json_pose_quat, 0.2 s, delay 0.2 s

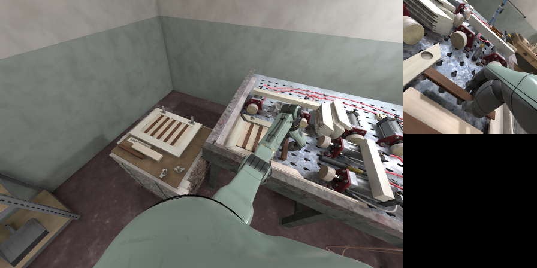R 420 -631 858, 9 10 -99, -67 -73 -14, 18, tips 20 38 148, 31 75 150, 8 75 149, -14 52 67. Base. Head -15 50. Camera 104 -20 1520, 62 -17 -77, -26 -97 0
{"arm": {"position": [0.420, -0.631, 0.858], "rotation": [0.064, -0.931, 0.359, -0.026], "gripper": 0.018, "thumb": [0.020, 0.038, 0.148], "index": [0.031, 0.075, 0.150], "middle": [0.008, 0.075, 0.149], "ring": [-0.014, 0.052, 0.067]}, "base": [0.000, 0.000, 0.000], "head": [-0.262, 0.874]}

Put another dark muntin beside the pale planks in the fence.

{"arm": {"position": [0.420, -0.629, 0.830], "gripper": 0.003, "thumb": [0.021, 0.055, 0.143], "index": [0.030, 0.066, 0.147], "middle": [0.007, 0.066, 0.146]}}
